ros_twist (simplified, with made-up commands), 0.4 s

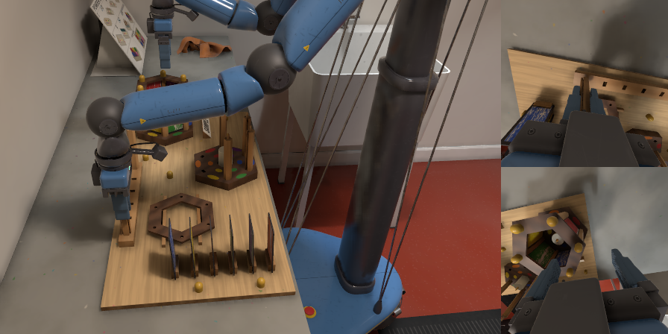R 522 -254 215, 0 0 -100, 0 -100 0, 94. L 606 301 97, 0 0 -100, 1 -100 0, 17. Base. Camera 457 1041 726, -13 -81 -58, -99 13 4

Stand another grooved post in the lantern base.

right_twist: {linear: {x: 0.000, y: 0.000, z: 0.000}, angular: {x: 0.00, y: 0.00, z: 0.00}}
right_gripper: {position: 0.094}
left_twist: {linear: {x: -0.006, y: -0.008, z: 0.106}, angular: {x: 0.00, y: -0.01, z: 0.02}}
left_gripper: {position: 0.000}
cmd_vel: {linear: {x: 0.000, y: 0.000}, angular: {z: 0.000}}
